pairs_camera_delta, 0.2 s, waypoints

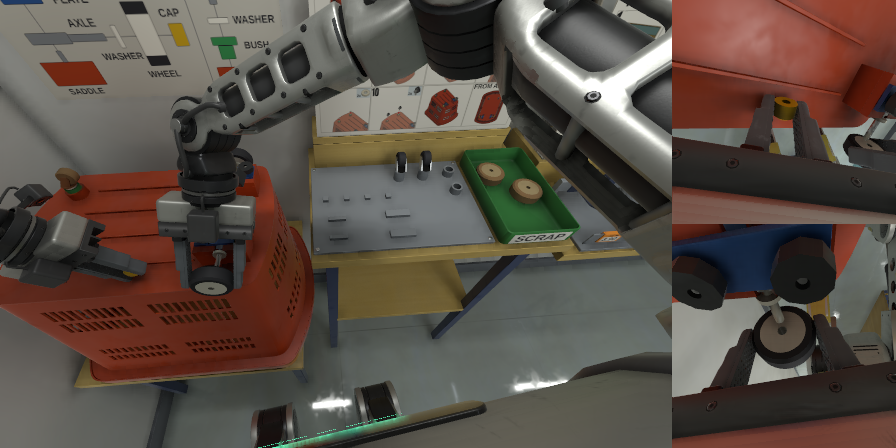R -178 78 403, -12 93 35, 98 5 20, 59. L -325 73 440, 43 42 80, 88 -40 -26, 20. Base. Head -11 53. Camera 1236, 0 -60 -80

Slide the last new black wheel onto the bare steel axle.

R: position x=-2 y=+5 z=+8 rotation rx=-0.1 ry=+0.0 rz=+0.0 grip=-10 | L: position x=+0 y=+4 z=+5 rotation rx=+0.0 ry=-0.1 rz=+0.1 grip=-20
